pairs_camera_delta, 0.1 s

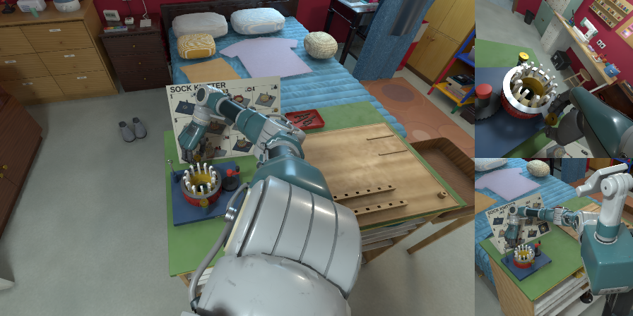R -145 -1 840, -1 64 77, -65 58 -49, 22, tips 15 26 125, 24 64 125, 6 63 125, -10 40 66, -21 39 60. Base. Head -70 50. Camera 742, 0 -64 -77

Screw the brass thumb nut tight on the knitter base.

position x=+2 y=+0 z=+0 rotation rx=-0.1 ry=+17.9 rz=+21.5 grip=-19 thumb thumb_x=+2 thumb_y=+19 thumb_z=-5 index index_x=-1 index_y=-10 index_z=-2 middle middle_x=+0 middle_y=-4 middle_z=-2 ring ring_x=+0 ring_y=+0 ring_z=-3 little little_x=+1 little_y=+0 little_z=-3 | base forward=+0 left=+0 turn_left=+0.0
